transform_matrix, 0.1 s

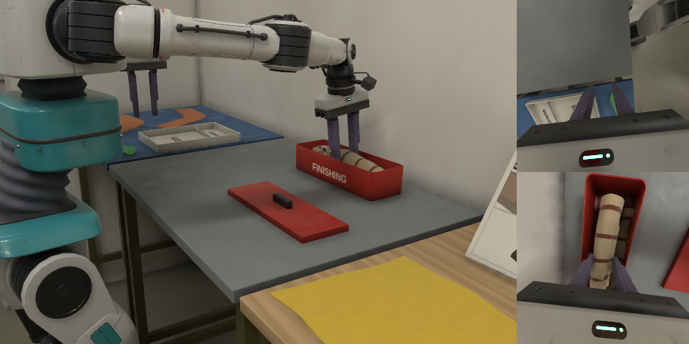R 643 -237 59, 12 -2 -99, -98 16 -12, 44. L 363 258 142, 0 0 -100, -98 20 0, 40. Base. Camera -275 -1026 408, 60 74 -31, 77 -63 -1
right matrix: -0.160 -0.980 0.118 0.643 -0.987 0.159 -0.017 -0.237 -0.002 -0.120 -0.993 0.059; gripper: 0.044
left matrix: -0.203 -0.979 0.001 0.363 -0.979 0.203 0.000 0.258 0.000 -0.001 -1.000 0.142; gripper: 0.040
base: 0.000 0.000 0.000

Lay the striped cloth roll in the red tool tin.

right matrix: -0.161 -0.979 0.122 0.645 -0.987 0.160 -0.018 -0.237 -0.002 -0.124 -0.992 0.042; gripper: 0.038
left matrix: -0.203 -0.979 0.001 0.363 -0.979 0.203 0.000 0.258 -0.001 -0.001 -1.000 0.142
